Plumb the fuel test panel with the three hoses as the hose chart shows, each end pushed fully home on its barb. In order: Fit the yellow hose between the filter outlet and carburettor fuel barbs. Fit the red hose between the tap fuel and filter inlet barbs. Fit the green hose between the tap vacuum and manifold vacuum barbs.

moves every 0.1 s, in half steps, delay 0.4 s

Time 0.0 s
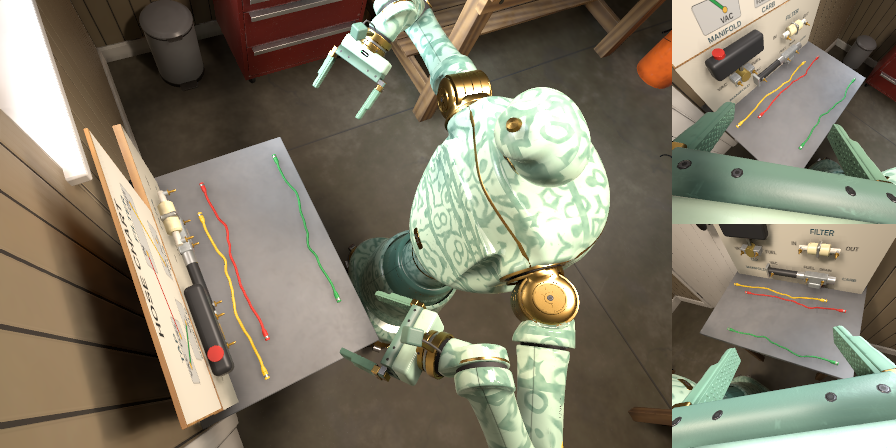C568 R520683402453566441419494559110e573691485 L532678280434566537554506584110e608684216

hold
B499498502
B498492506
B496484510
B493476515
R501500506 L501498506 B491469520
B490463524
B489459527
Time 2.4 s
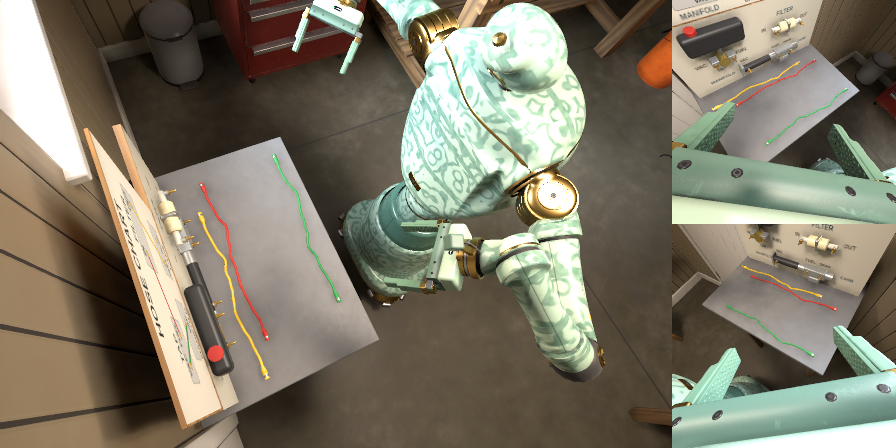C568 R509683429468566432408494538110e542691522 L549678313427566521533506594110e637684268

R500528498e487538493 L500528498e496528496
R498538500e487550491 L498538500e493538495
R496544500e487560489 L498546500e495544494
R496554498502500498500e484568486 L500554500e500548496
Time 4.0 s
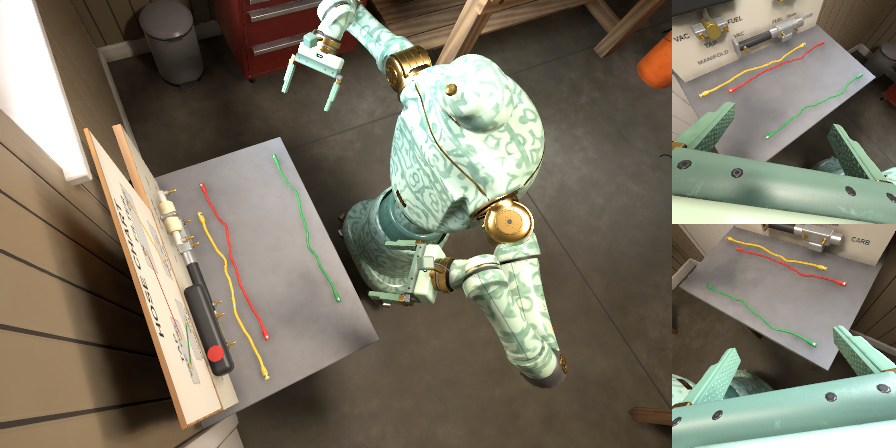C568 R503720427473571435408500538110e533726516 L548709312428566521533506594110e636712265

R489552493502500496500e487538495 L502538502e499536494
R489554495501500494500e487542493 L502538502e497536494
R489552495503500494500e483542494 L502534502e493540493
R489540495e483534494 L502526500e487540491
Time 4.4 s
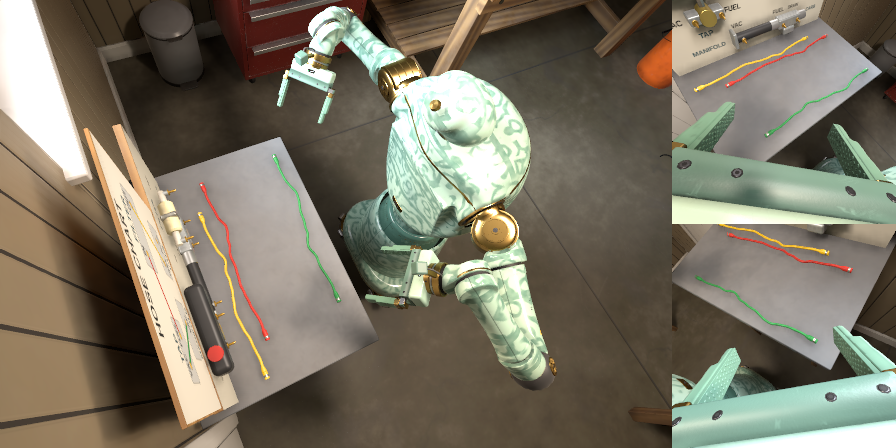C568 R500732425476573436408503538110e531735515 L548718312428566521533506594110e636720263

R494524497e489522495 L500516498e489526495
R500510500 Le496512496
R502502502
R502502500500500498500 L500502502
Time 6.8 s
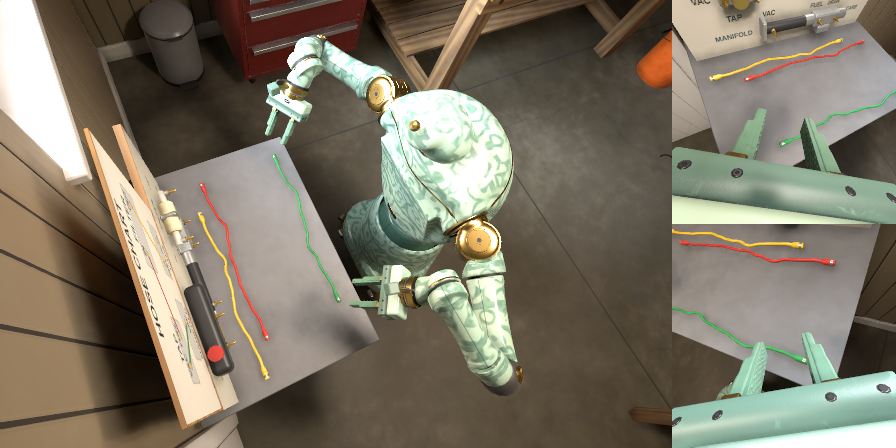C568 R479747411462576447422505563042e509748499 L532732299426567502505503600042e622733260

R467516459500536502500e464478449 L462530466502464500500
R474516465500536502500e469466457 L471530471502464500500
R476516466500536502500e470446463 L473530471502462498500
R472516465500534502500e472428463 L468530467500462498500e462484504
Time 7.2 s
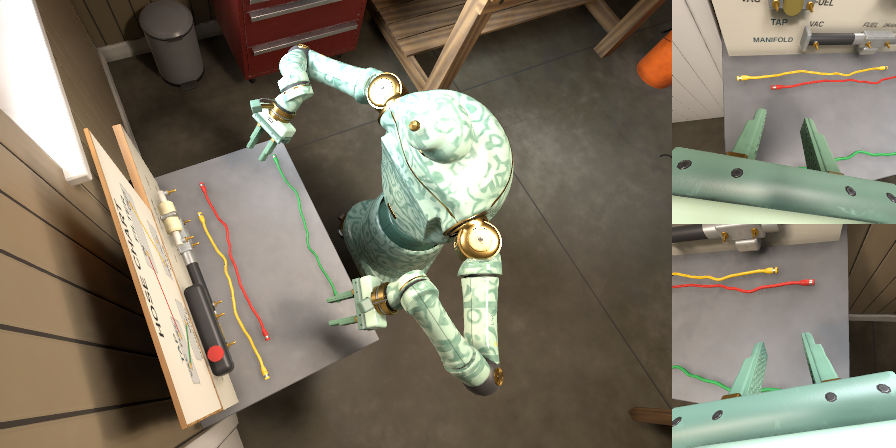C568 R469750400449576460442503581042e498747485 L522738290429568483477501597042e611735260

R462516462500534500500e475424454 L462530464502464498500e468464503
R456514460500536502500e478430440 L460526462502464500500e466450506
R453512459500536502500e478442430 L459526458502462500500e461448510
R453512457500536502500e484454423 L457526456502462500500e455452513
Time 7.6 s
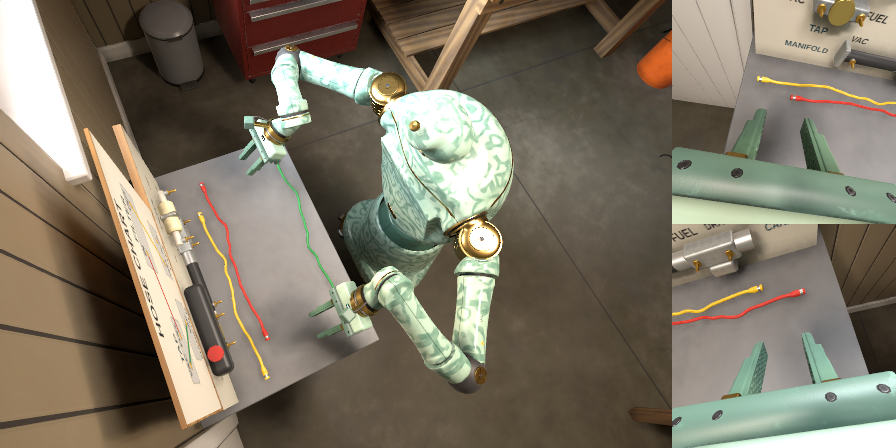C568 R462754392440576476465502594042e491736475 L514745283437570465451500587042e603734261

R453512455500534502500e487462417 L457524458502464500500e448462520
R455512455500534502500e493464414 L457522458502464500500e446470522
R455512457500536502500e500466409 L458524460502464500500e442478524
R453510455500536502500e506472405 L458526460502464498500e439482531
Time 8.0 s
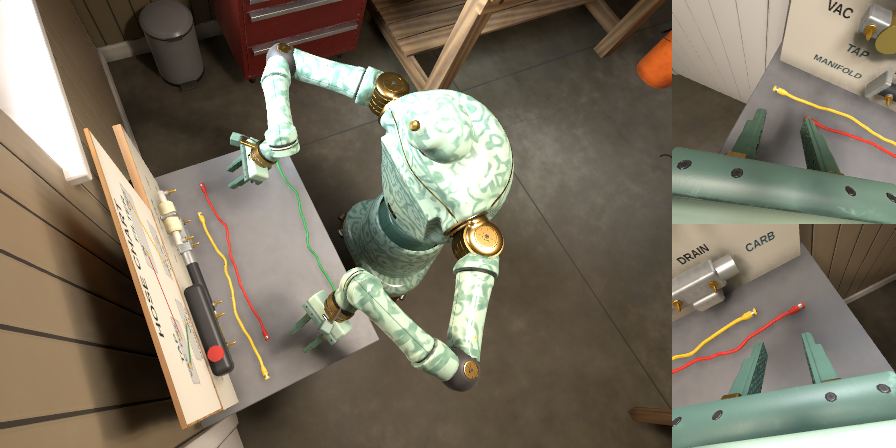C568 R453757384435576491488501599042e486723461 L506751275448571452431499573042e594724263

R455510455500534502500e512478402 L458526462502464498500e436480537
R457514456500534502500e519486399 L460526464502464500500e438482539
R464524464500532502500e522496407 L467534469502466500500e442488540
R477536474498530502500e522506419 L478544478502468500500e450496540
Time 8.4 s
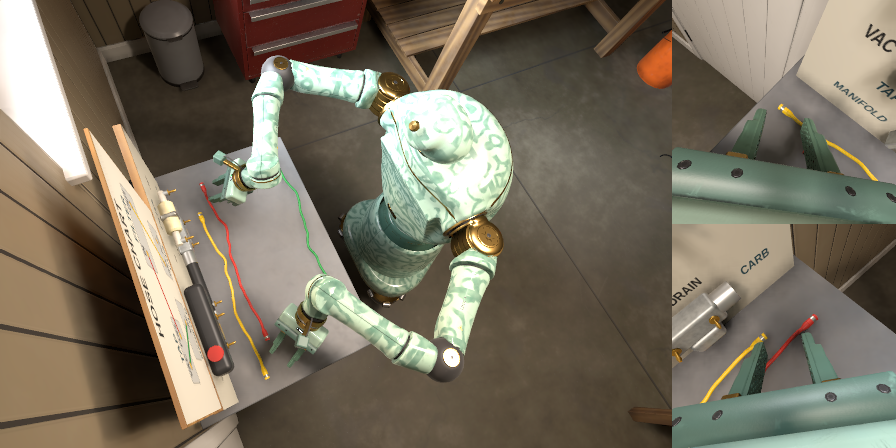C568 R443760374435575510515500599042e486715441 L496757266464573442414500551042e582719269

R489540487498524502500e518512442 L489544489502476502500e463500530
R498534496498514500500e512510464 L498534496500484502500e478500516
R504522500500506500500e506504483 L502520500500492500500e489500509
R504508500500502500500
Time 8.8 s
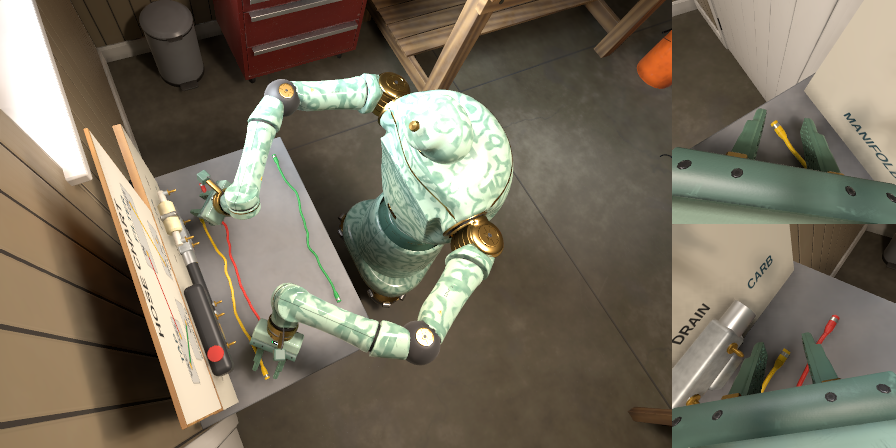C568 R435766366439574526539500592042e490714420 L489766260482574436404500527042e569716278

R502500500
hold
hold
hold
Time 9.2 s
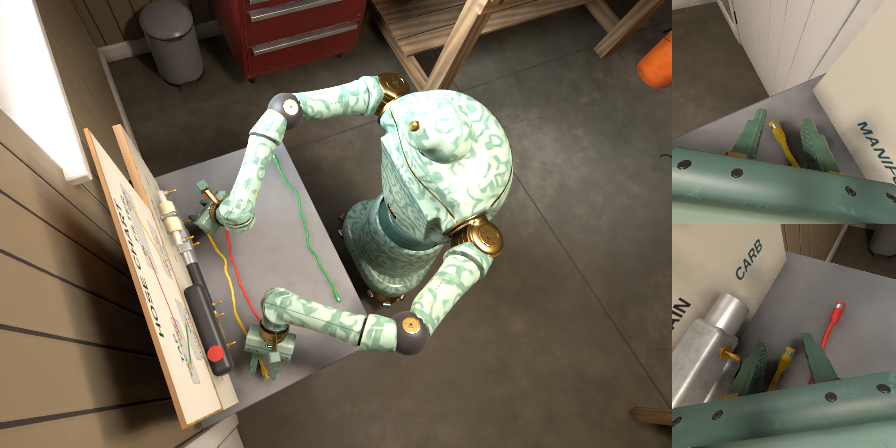C568 R434771366440574531546500589042e492715415 L488771259487574435402500520042e565716280

hold
hold
R502498502 L502498502
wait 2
R502502498 L502502502500490500500e489494511
R502508496 L502508502500480502500e478490522
R502514496500498500500 L502512504500474502500e471490531
R502516496 L502512504500470500500e466498538
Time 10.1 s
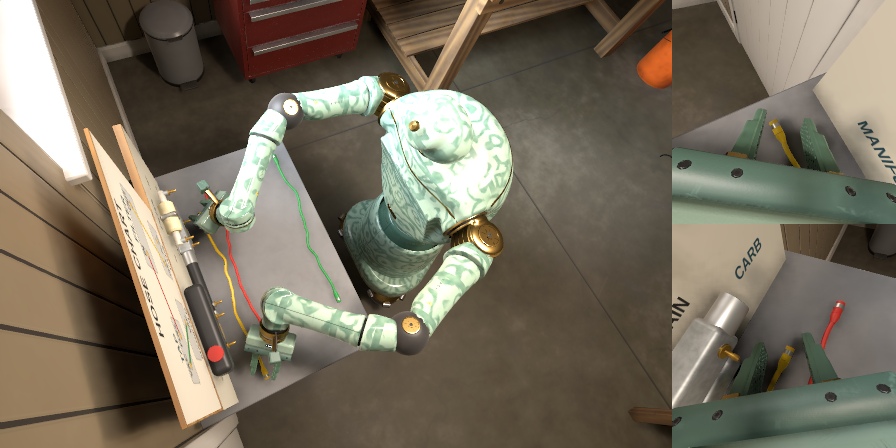C568 R434771366441574531546500589042e492715416 L488771259487575435402500520042e566716280

R502518496498498500500 L502512504498470500500
R502518496 L502516504498472500500
R502518498500498500500 L502518504500482500500
R502518500 L502518502
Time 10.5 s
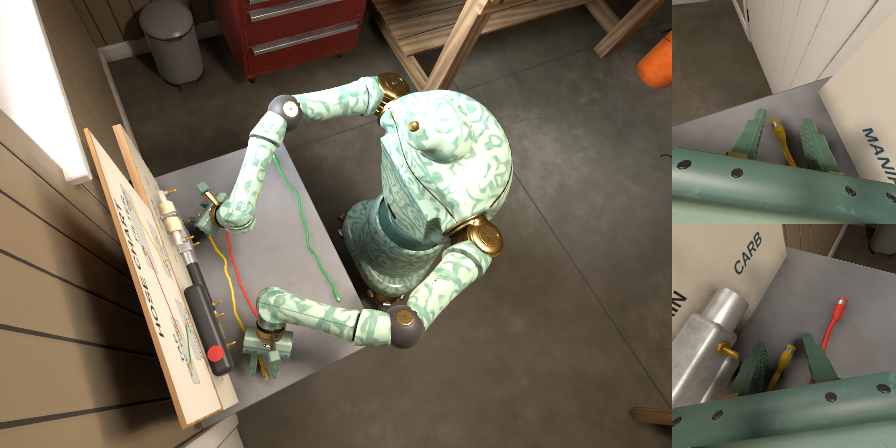C568 R435773365440574530545500589042e492717415 L489774260497575434400500505042e559715287

R502516500 L502514500
R502512500 L500512500
L500508500
hold
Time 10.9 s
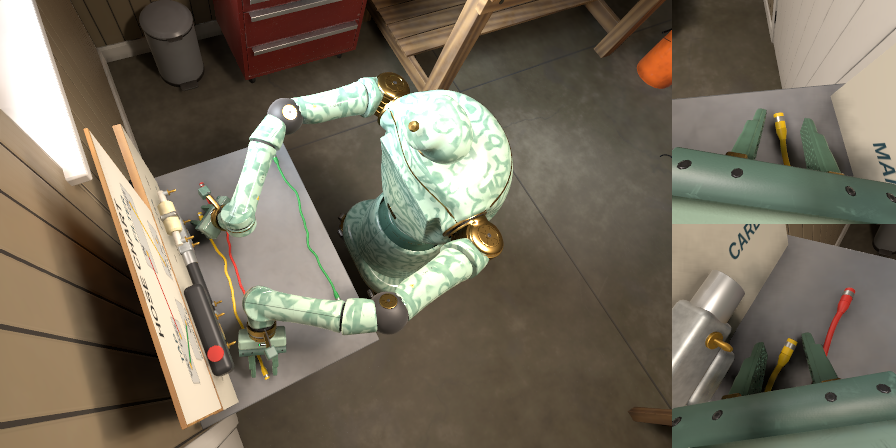C568 R435778364440575529544500590042e492720414 L489778260508574434401500488042e555719291

hold
hold
hold
hold
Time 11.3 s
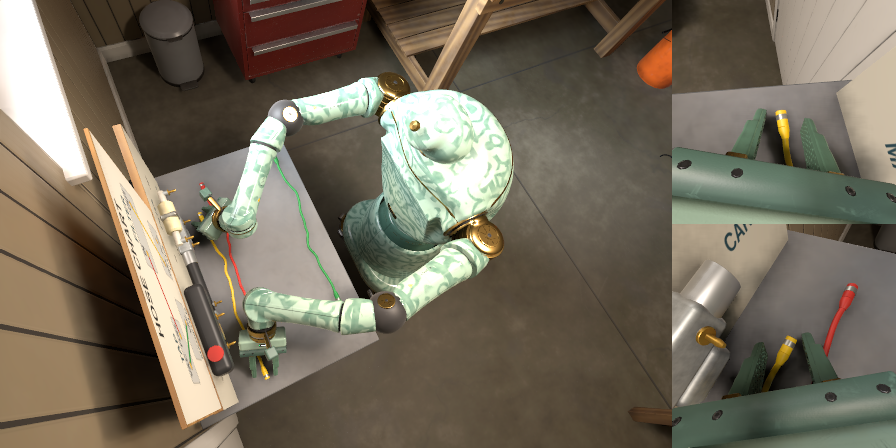C568 R435779364439574530544500590042e492721414 L489780260508574434401500488042e555720292

L498498500
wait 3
L500502500
R500506502 L500506500
hold
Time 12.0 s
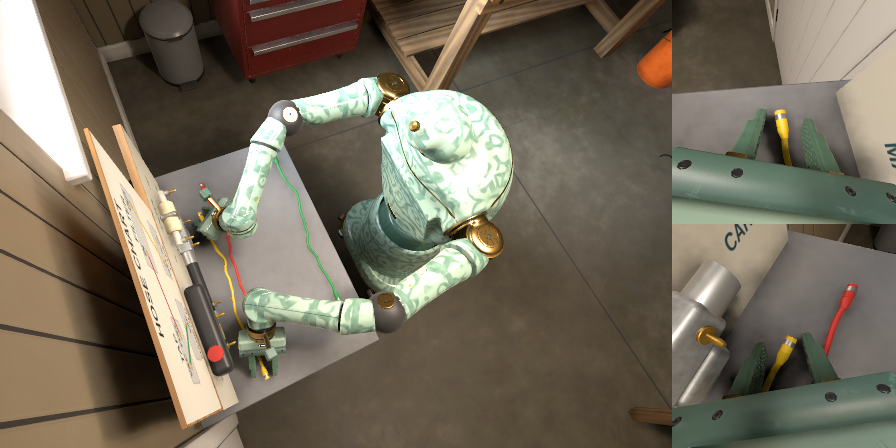C568 R435779364439574530544500590042e492721414 L489780260508574434401500488042e554720292

hold
hold
R500504500 L500504500
L500508500
hold
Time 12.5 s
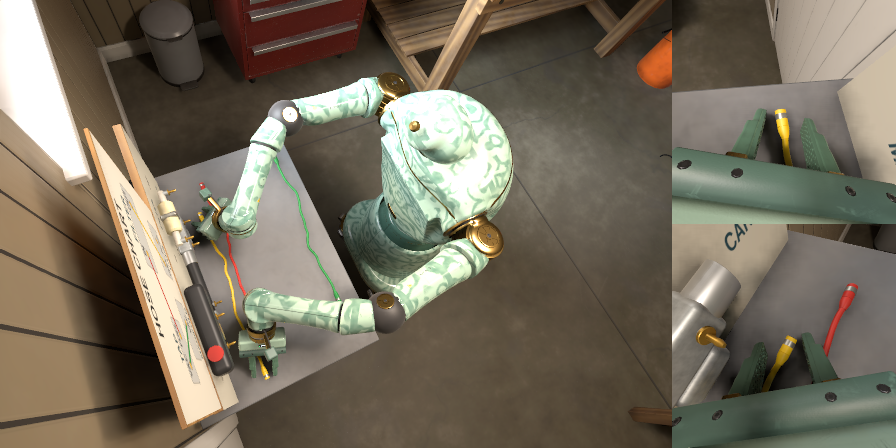C568 R435779364440574530544500590042e492721414 L489781260508574434401500488042e554720292

hold
R500502502498500500460 L500504502
R500500502498500500460 L500502502
R500500500500500500463
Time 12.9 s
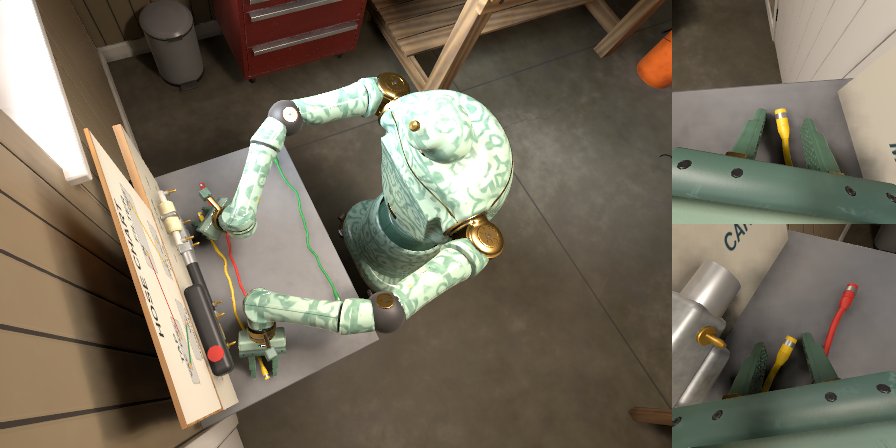C568 R435779364440574530544500590042e492721414 L489781260508574433401500488042e554721292

hold
hold
hold
hold
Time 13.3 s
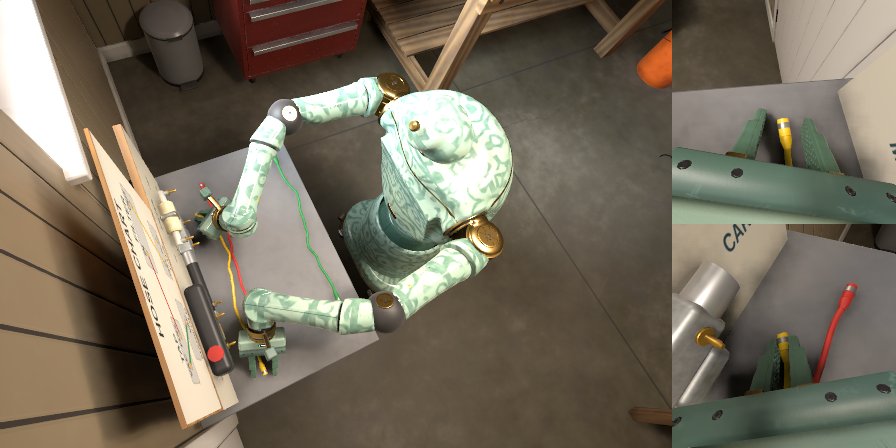C568 R435779364440574529544500590012e492720414 L489781260508574433401500488042e554721292

L493500513
L486500524500498502460
L490500519500500502460
L499500506500500500460
L500502500500500500485
hold
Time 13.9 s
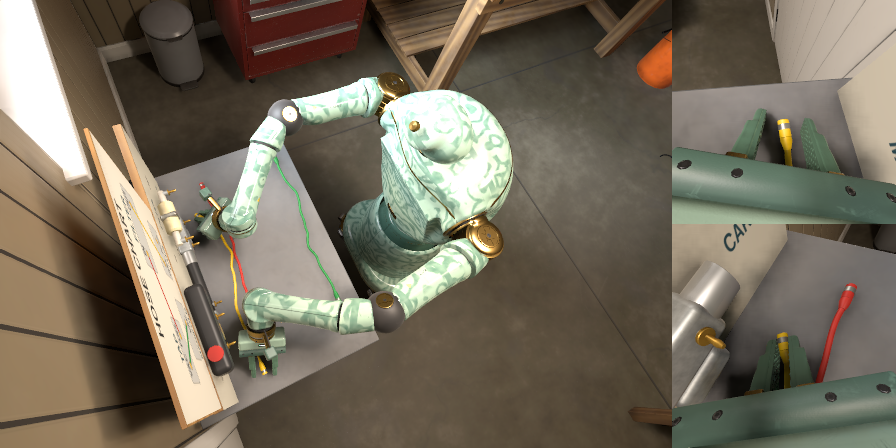C568 R435779364440574530544500590012e492720414 L488781261508574433401500488042e553721294

hold
hold
hold
R508494501 L505492506
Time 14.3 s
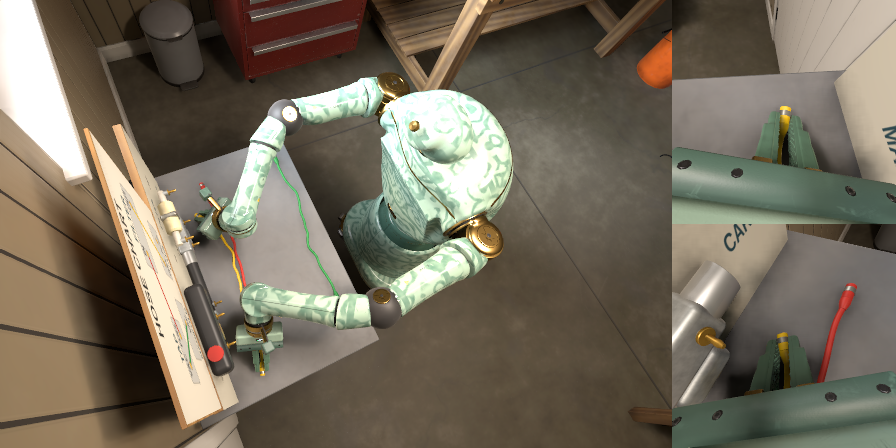C568 R435779364440574529544500590012e492720414 L487781263508574433401500488012e552721294

R516484502500498500500 L511480511502502502500
R529466505500496500500 L522460518502506504500
R541452508500494498500 L529444527505510508500
R547444509500488498500 L532436533507514509500
R545440509500484500500 L528436535509518513500
R535442506500482500500 L513444543510524517500
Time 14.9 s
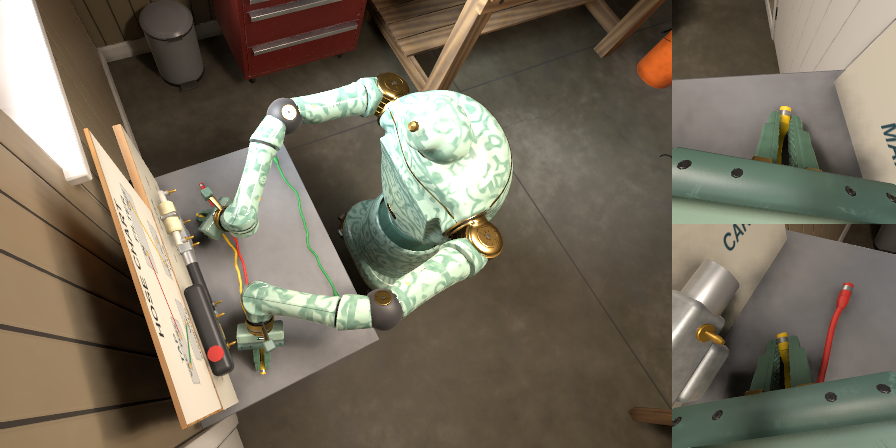C568 R437776364439574529543500590012e491717417 L488778265506575434401499489012e556716291

R523450504502478498500 L498456553510528519500
R509460505502476498500 L479470563512530519500
R499468506500478500500 L465482570512530519500
R496470504498478500500 L461486572512530521500
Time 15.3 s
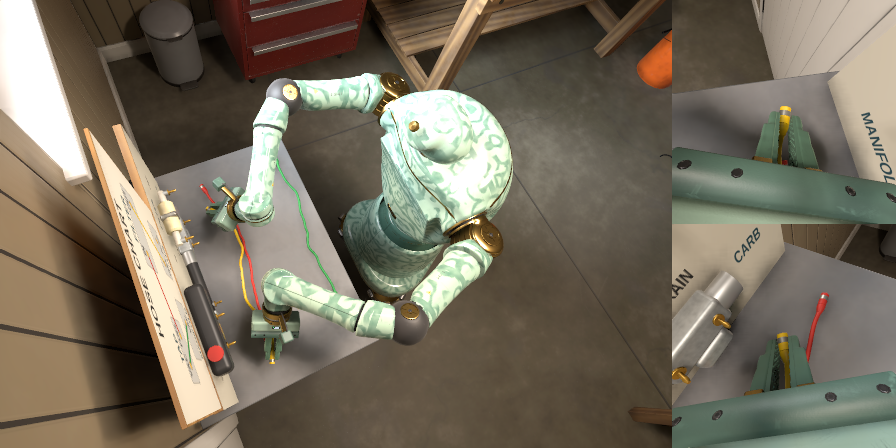C568 R446764366436574522533501594012e491706425 L494765272491578438401489502012e567706282

R496472502500476500500 L462486574512530523500
R496470502500476500500 L462486574512532523500
R496470502500476500500 L459488573510532521500
R496472504500476498500 L457488573510530521500
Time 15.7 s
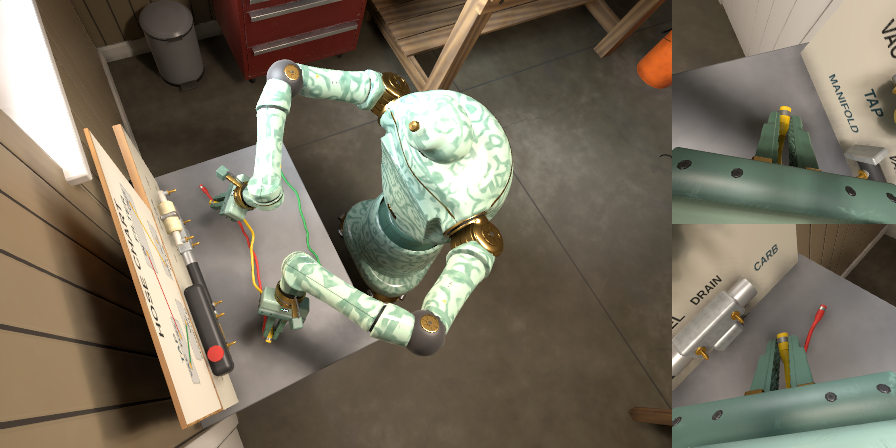C568 R447756367434574511516500599012e490702433 L489759286466579449406474522012e570707279

R494472505500476498500 L458492577512530521500
R494468505500476500500 L456502581512532523500
R496466504500476500500 L455512585512532523500e481542508
R496466504498476500500 L453518589511532523500e475544515
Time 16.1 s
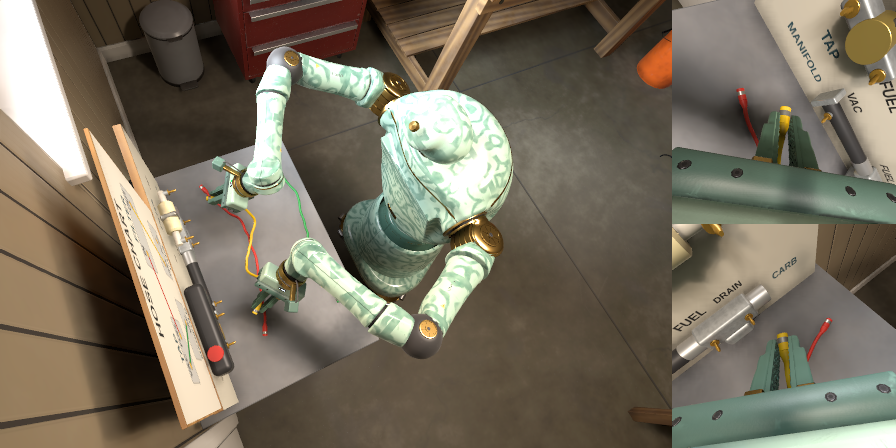C568 R446749367433574499498500600012e490700441 L480756302444576466419457539012e569711278

R495466507498476500500 L451522592511532523500
R494464505500476500500 L451524592512530523500
R494464503500478500500 L451524588512530521500
R490468501500480500500 L452522580510528519500
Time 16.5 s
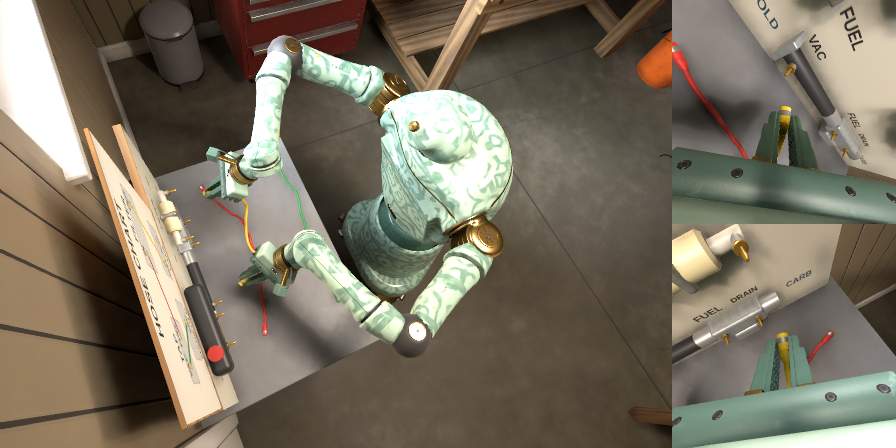C568 R445742368435574484477500597012e490699449 L469757322425566490440439552012e565720281

R484472500500482500500 L453518565508524517500e477544531
R473482491500488500500 L453510533505516513500e481526526
R466490484 L456504505503508508500e484512522
R472496485500498502500 L465502492
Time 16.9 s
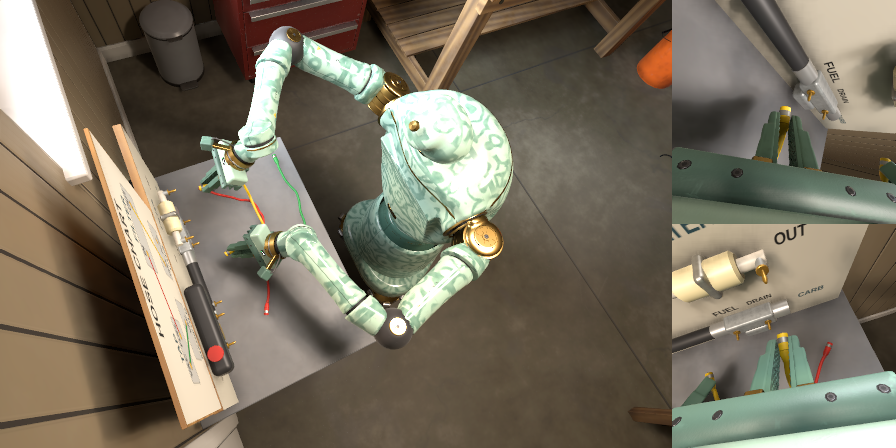C568 R443734369439574474461500592012e491699455 L458762341417554513462427557012e558733287

R481496490 L479500490
L491498495500500500500
hold
R500498502
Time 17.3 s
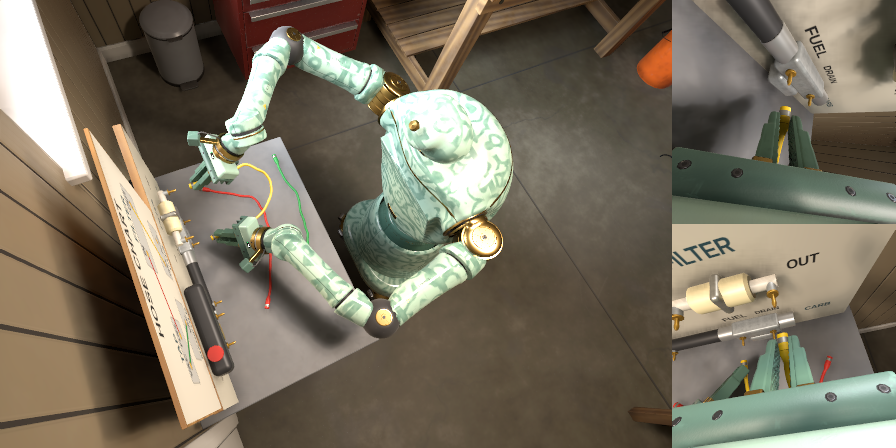C568 R437732367440575470456500590012e490700452 L449764345415548521471423557012e554736292

hold
hold
hold
hold
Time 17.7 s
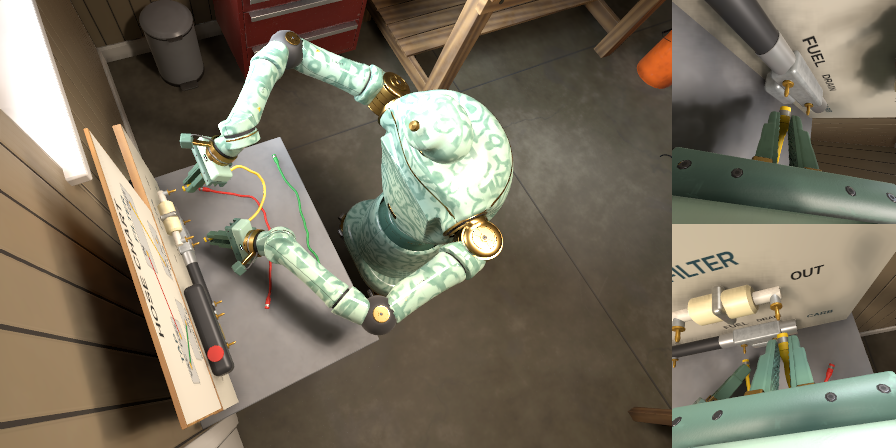C568 R435732366440574470455500589012e490700451 L447764344415548521471423557012e554736292

hold
hold
hold
R498494496 L498500496
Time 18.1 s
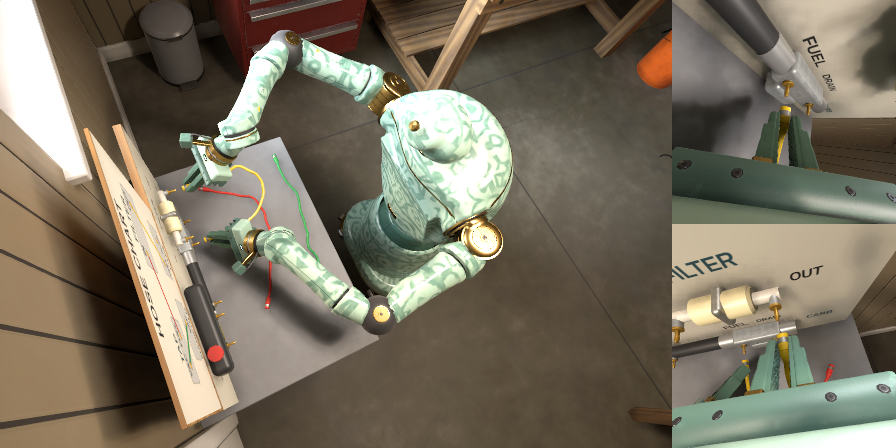C568 R435732366440574470455500589012e490700451 L447764344415548521471423557012e554736292

R493488493 L493502495
R491490493 L491500495
R491492493 L491500495
R491494493 L491498495
R489496495 L491498493
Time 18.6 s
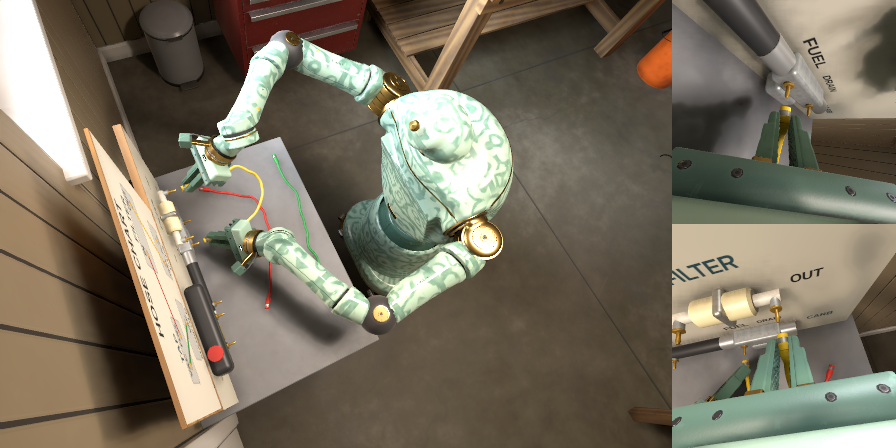C568 R434731365440574470455500589012e490700450 L446764343415548521471423557012e554736293

R489498495 L489498495
R491498495 L489498495
hold
hold
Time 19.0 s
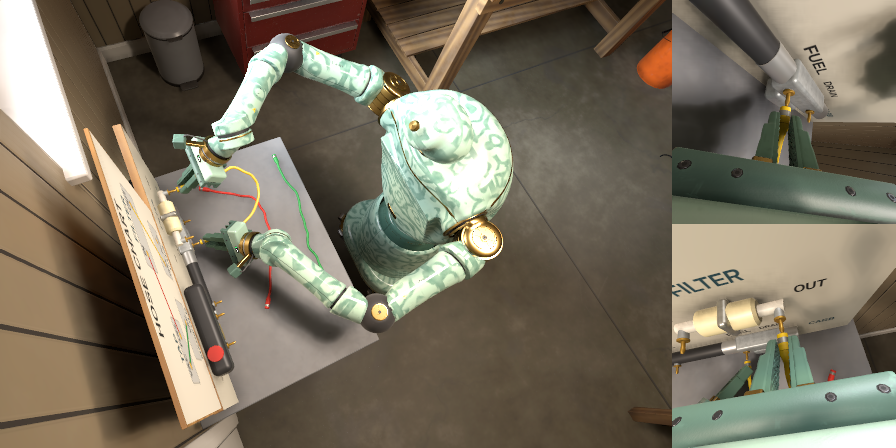C568 R432730364440574470455500589012e490700447 L444764342415548521471423557012e553736294

hold
R491498495 L491498495
R483498492 L485498492
R481498490 L481498488
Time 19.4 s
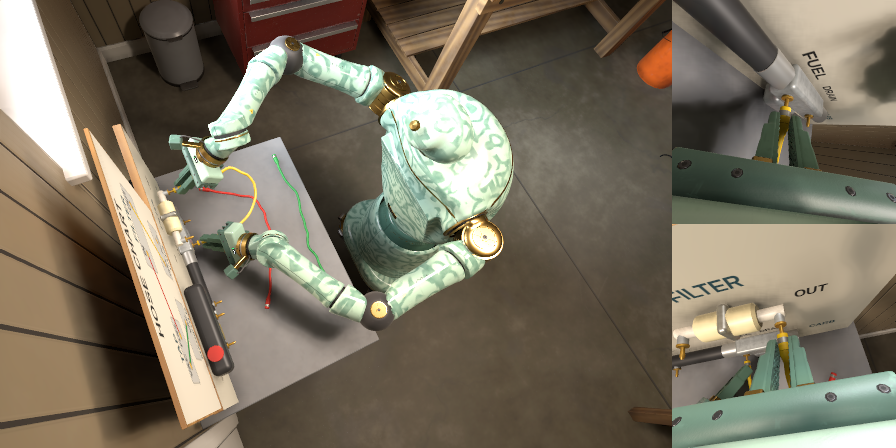C568 R431730363440575470455500589012e490700446 L443764342415548521471423557012e553736295

R481498490 L481498488
R477498488 L476498486
R474498487 L474498487
hold
